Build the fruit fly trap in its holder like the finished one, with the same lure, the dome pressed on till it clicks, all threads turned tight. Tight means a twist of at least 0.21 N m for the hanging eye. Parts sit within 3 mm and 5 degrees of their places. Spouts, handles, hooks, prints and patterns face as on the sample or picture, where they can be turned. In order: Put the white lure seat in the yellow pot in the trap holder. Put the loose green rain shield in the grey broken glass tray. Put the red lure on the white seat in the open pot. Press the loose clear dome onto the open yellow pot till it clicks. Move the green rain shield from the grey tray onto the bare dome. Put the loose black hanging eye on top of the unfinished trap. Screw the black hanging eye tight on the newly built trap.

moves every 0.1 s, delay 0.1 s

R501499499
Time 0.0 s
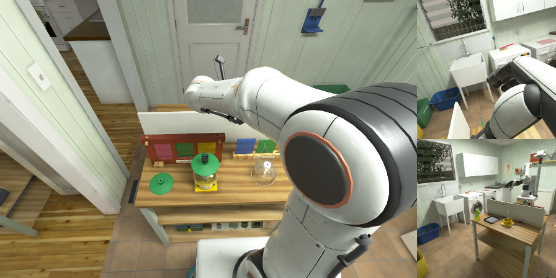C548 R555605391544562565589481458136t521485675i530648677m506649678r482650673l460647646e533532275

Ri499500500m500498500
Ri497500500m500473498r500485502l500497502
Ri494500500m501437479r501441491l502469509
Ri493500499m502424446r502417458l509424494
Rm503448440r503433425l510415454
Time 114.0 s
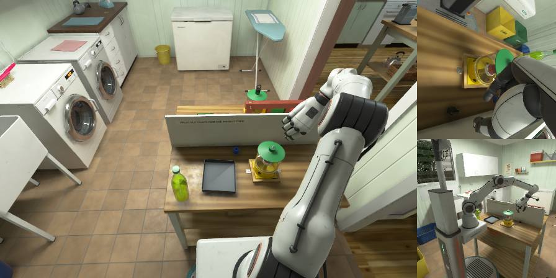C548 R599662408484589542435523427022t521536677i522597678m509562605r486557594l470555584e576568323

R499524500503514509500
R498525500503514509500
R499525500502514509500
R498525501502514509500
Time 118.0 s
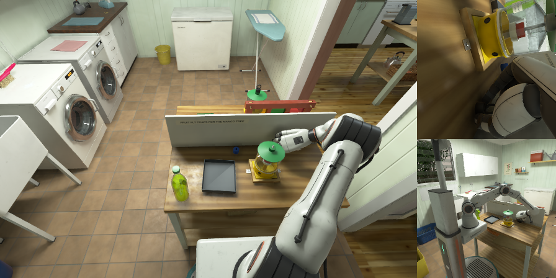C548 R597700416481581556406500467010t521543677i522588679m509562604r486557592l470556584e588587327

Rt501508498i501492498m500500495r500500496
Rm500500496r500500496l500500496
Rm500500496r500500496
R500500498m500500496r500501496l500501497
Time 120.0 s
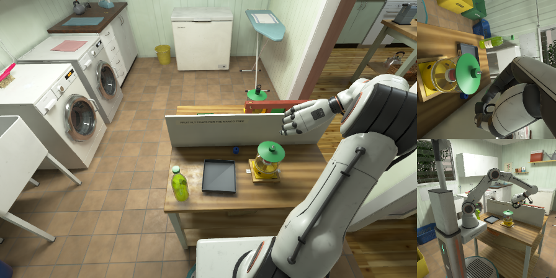C548 R584645394469581550417503444010t521544677i522588679m510563593r486560583l469558576e572551307

R470493467498484501500
R474494472499486501500
R482498480499490501500
R490501489498494501500
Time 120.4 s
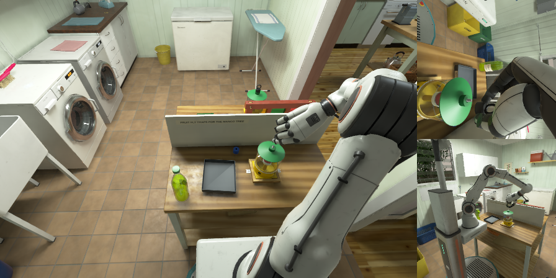C548 R573643383461581544428503430010t521544677i522588679m510563593r486560583l469558576e567547303

R495502495
Rt501507498i500493498
Rt501506499i500495499m499500501
Rm499500502r500499501l501499501
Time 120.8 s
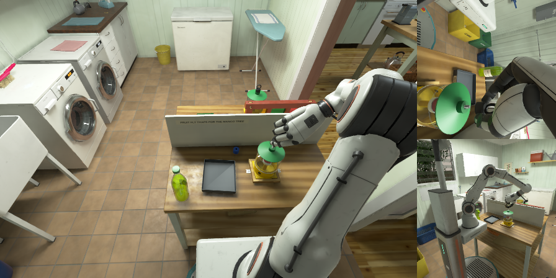C548 R571644381459581541431501428010t521544677i522588679m510563593r486560583l469558576e566546303

R499500498m500500503r500499502l501499502
R500505498499500502500t501506498i501493498
R501509498499500505500
R502511499
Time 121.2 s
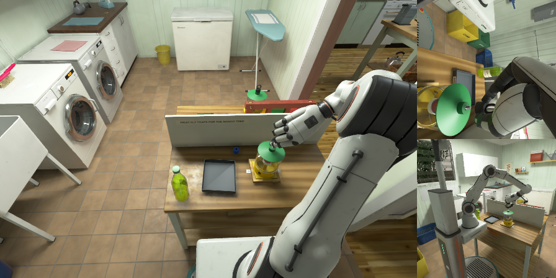C548 R571646381457581540431499428010t521544677i522588679m509563596r486559585l470557577e567547304

R501510499
R500508499500500500500
R499507499
R500507499
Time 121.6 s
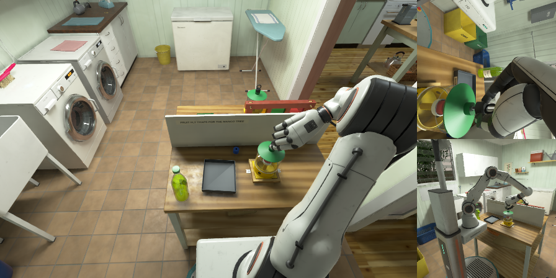C548 R572650380455580540431496428010t521544677i522588679m510563596r486559585l470557577e570550307

R499506499
R499503499
hold
hold
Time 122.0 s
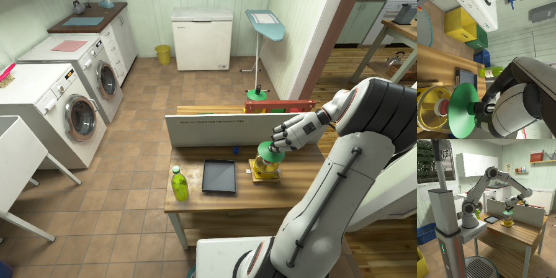C548 R572652380455580540431497428011t521543677i522589679m510563596r486559586l470557577e570550307

Rt500503499i500497499
Rt500501500i500500501
R500499499t500499500i500501500
Rt500498500i500501500
Rt500498500i499502499
Rt500497500i499503500
Rt500493500i499509499m500500503r500500503l500499502
Rt500492500i500510500m500498505
Rm499498505r500500503l500500504
